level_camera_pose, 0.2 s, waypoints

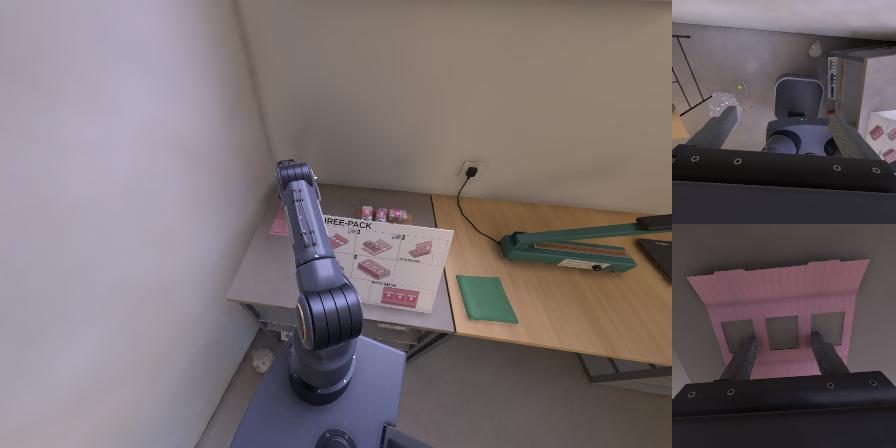R -190 765 721, 0 100 0, 99 0 -14, 64. L -472 228 -86, 0 100 0, 35 0 94, 110. Base. Head -70 51. Camera 777, 0 77 63, 100 0 0
R453691430500600500599500486064 L382557229500600500535500594110 B500500500 E500500

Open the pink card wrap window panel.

R453692430500600500599500486058 E501500
